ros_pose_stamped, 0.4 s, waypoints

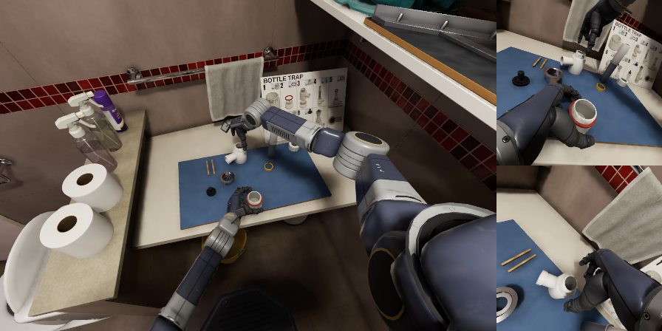R 685 -125 933, -1 0 -100, 97 26 -1, 57, tips 15 -2 125, 17 96 126, 5 45 89, -10 40 66, -21 39 59. L 453 -128 839, 22 -81 -54, -97 -26 0, 80, tips 15 1 124, 23 -94 126, 6 -94 125, -10 -40 66, -21 -39 60. Base. Head -14 52. Camera 107 -19 1520, 59 -15 -79, -24 -97 0
right_pose: {position: {x: 0.6853, y: -0.1253, z: 0.9333}, orientation: {x: -0.610, y: -0.792, z: 0.000, w: 0.004}}
right_gripper: {position: 0.0572}
right_thumb: {thumb_x: 0.0149, thumb_y: -0.0016, thumb_z: 0.1249}
right_index: {index_x: 0.0171, index_y: 0.0965, index_z: 0.1261}
right_middle: {middle_x: 0.0055, middle_y: 0.0448, middle_z: 0.0894}
right_ring: {ring_x: -0.0101, ring_y: 0.0401, ring_z: 0.0659}
right_little: {little_x: -0.0213, little_y: 0.0390, little_z: 0.0592}
left_pose: {position: {x: 0.4526, y: -0.1284, z: 0.8392}, orientation: {x: 0.695, y: -0.536, z: 0.380, w: 0.291}}
left_gripper: {position: 0.0800}
left_thumb: {thumb_x: 0.0149, thumb_y: 0.0009, thumb_z: 0.1241}
left_index: {index_x: 0.0235, index_y: -0.0939, index_z: 0.1255}
left_middle: {middle_x: 0.0061, middle_y: -0.0943, middle_z: 0.1253}
left_ring: {ring_x: -0.0097, ring_y: -0.0402, ring_z: 0.0663}
left_little: {little_x: -0.0214, little_y: -0.0389, little_z: 0.0597}
base: {forward: 0.0000, left: 0.0000, turn_left: 0.000}
head: {pan: -0.246, tilt: 0.908}

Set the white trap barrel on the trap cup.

right_pose: {position: {x: 0.6853, y: -0.1253, z: 0.9334}, orientation: {x: -0.610, y: -0.792, z: 0.000, w: 0.004}}
right_gripper: {position: 0.0960}
right_thumb: {thumb_x: 0.0149, thumb_y: -0.0126, thumb_z: 0.1230}
right_index: {index_x: 0.0241, index_y: 0.1055, index_z: 0.1241}
right_middle: {middle_x: 0.0058, middle_y: 0.1067, middle_z: 0.1246}
right_ring: {ring_x: -0.0102, ring_y: 0.0400, ring_z: 0.0651}
right_little: {little_x: -0.0210, little_y: 0.0392, little_z: 0.0589}
left_pose: {position: {x: 0.4527, y: -0.1284, z: 0.8392}, orientation: {x: 0.695, y: -0.536, z: 0.379, w: 0.291}}
left_thumb: {thumb_x: 0.0151, thumb_y: 0.0005, thumb_z: 0.1243}
left_index: {index_x: 0.0236, index_y: -0.0938, index_z: 0.1255}
left_middle: {middle_x: 0.0069, middle_y: -0.0944, middle_z: 0.1253}
left_ring: {ring_x: -0.0102, ring_y: -0.0403, ring_z: 0.0663}
left_little: {little_x: -0.0210, little_y: -0.0392, little_z: 0.0599}
base: {forward: 0.0001, left: 0.0001, turn_left: 0.000}
head: {pan: -0.243, tilt: 0.908}
